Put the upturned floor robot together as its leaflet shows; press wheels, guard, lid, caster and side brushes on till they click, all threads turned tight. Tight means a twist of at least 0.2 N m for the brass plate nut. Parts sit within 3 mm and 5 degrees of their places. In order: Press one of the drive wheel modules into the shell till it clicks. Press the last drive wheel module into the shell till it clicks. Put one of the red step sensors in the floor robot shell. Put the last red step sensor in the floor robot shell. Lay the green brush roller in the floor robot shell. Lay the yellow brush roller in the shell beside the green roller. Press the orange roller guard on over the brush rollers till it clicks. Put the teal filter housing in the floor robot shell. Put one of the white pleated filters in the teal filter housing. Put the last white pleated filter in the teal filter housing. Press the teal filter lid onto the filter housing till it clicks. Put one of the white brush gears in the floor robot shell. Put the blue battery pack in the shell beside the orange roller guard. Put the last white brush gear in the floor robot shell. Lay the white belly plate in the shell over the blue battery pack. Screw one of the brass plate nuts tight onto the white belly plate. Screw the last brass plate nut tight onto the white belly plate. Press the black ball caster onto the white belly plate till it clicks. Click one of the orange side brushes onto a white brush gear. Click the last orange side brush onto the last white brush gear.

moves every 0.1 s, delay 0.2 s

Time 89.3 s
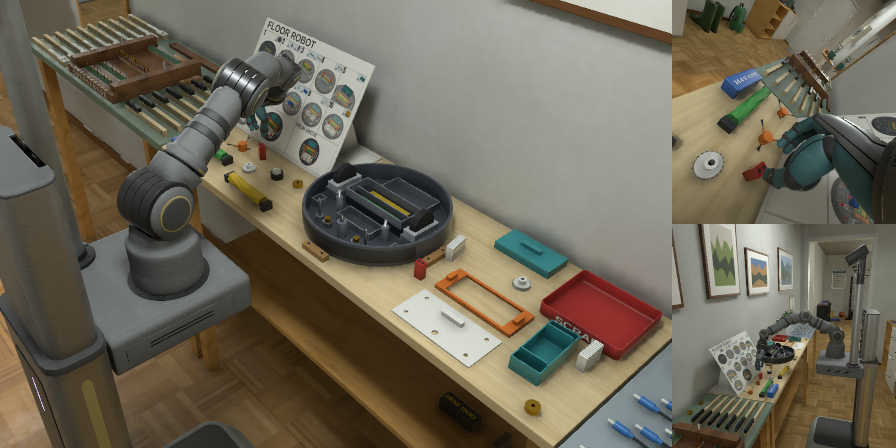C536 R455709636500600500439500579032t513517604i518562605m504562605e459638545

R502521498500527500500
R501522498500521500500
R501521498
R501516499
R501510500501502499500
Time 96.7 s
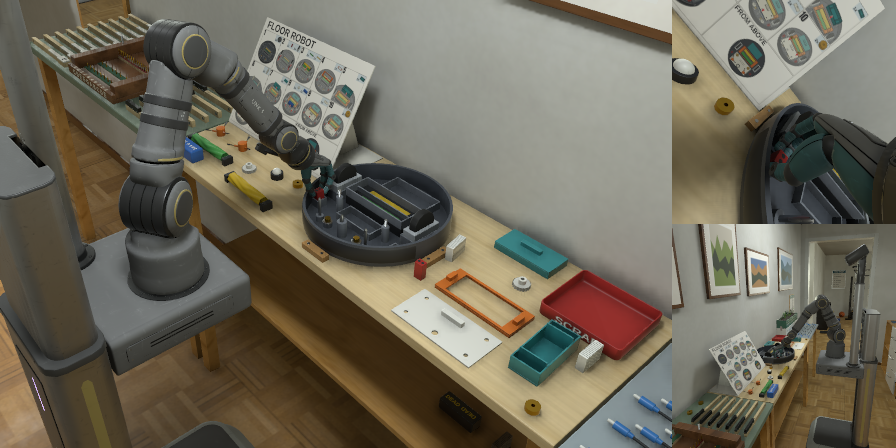C536 R493717581504600499572497570016t513525604i518553605m503553605e437611525

Rt501508498i499495499m500496499
R500499500t500503500i500498500m500499500
Rt500499500i500501500m500501500
R500498500t500498500
R501493499t500498500i500502500m500502500
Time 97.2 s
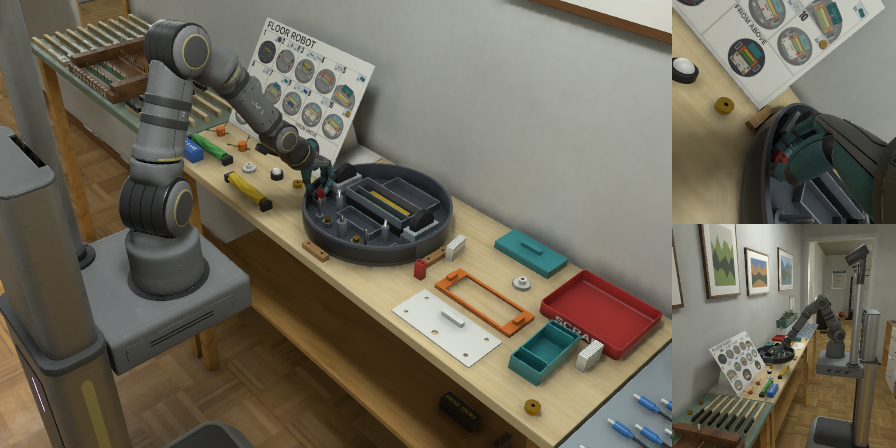C536 R493717581504600499572497570017t513524604i518554605m503553606e438611525

R502486498t500497500i500502500m500502500
R507474492500498500500
R514468485500496501500t500499500m500503500
R520472478499494501500i500501500
R523481475499494501500
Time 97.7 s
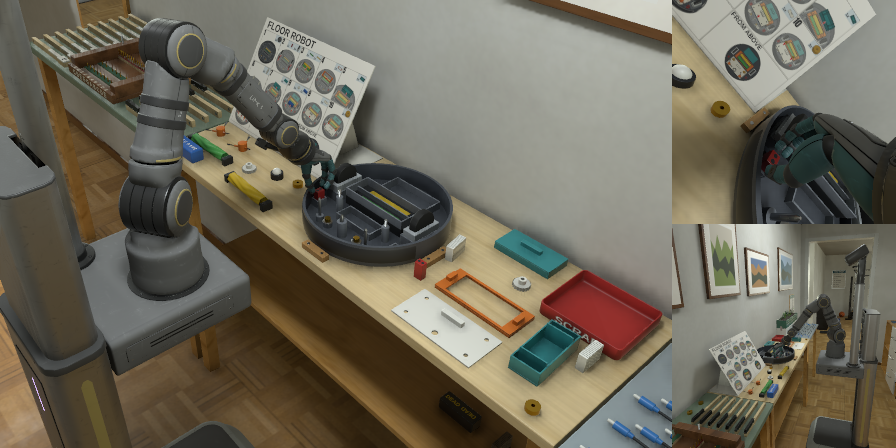C536 R494712580504600499571498570023t513521604i518556605m503556606e436610523

R523489474499494500500t500499500i500501500m500501499
R523493475500494500500e517499475
R525494473500493500500e516500477
R534496463500491501500e521503474
R545497451500488501500e527506470
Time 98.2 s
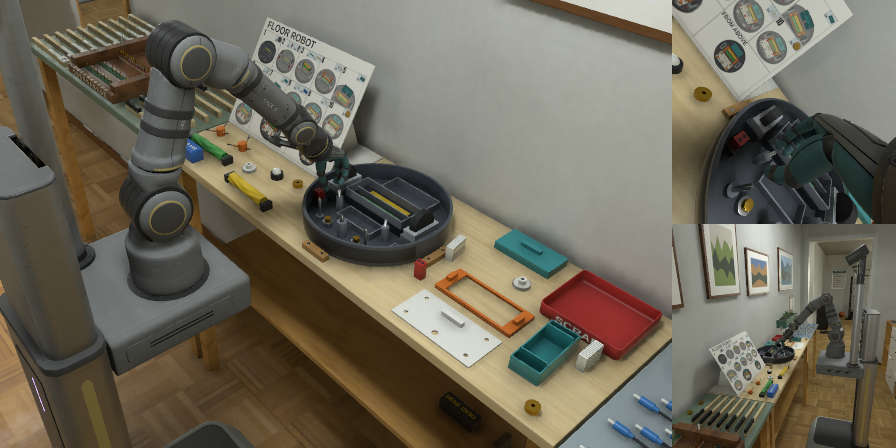C536 R502706570504600498565499576025t513521604i518558605m503558605e442607510

R554498441501485501500e532510468
R558498436501484501500
R560499434501483501500
R559499433500484501500
R558501434500484501500
